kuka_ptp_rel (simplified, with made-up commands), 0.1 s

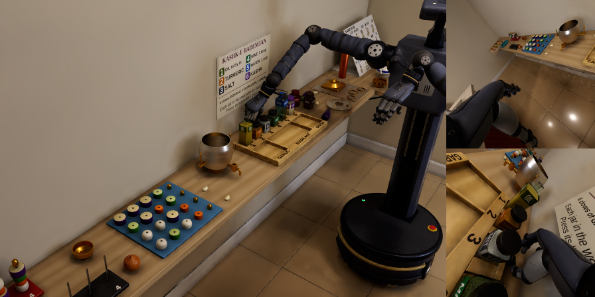R joints 40 97 -74 90 -108 22 -163, 415 -649 54, -4 -18 -98, 99 -15 -1, 34, tips 15 22 124, 24 71 126, 7 72 125, -10 40 66, -21 39 60. L joints 86 18 -54 99 60 -101 45, 545 15 367, 0 0 -100, -93 37 0, 96, tips 15 12 123, 21 -106 124, 4 -106 125, -13 -107 122, -28 -104 102. Torso joints 677. Base. Camera 2144 472 1192, -68 -51 -53, -61 79 1

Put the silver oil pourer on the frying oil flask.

R: PTP_REL {A1 -0.31, A2 -0.56, A3 -0.39, A4 -0.46, A5 -1.16, A6 -0.73, A7 1.12}
R: GRIP(33.8)
